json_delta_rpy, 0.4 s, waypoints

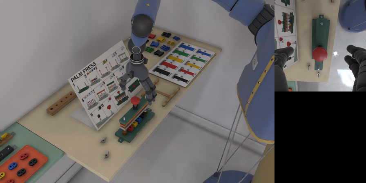R 643 -91 202, -1 0 -100, -84 54 1, 136, tips 0 -81 177, 15 78 179, -15 78 178. Camera 604 997 1156, 3 -76 -65, -100 -3 0

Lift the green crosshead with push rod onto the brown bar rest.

{"arm": {"position": {"x": 8.4, "y": 13.6, "z": -23.8}, "rotation": {"roll": 0.0, "pitch": -0.1, "yaw": 0.0}, "grip": 0.72, "thumb": {"thumb_x": 0.0, "thumb_y": 11.2, "thumb_z": -0.1}, "index": {"index_x": 0.0, "index_y": -17.3, "index_z": -0.2}, "middle": {"middle_x": 0.0, "middle_y": -17.3, "middle_z": -0.2}}}
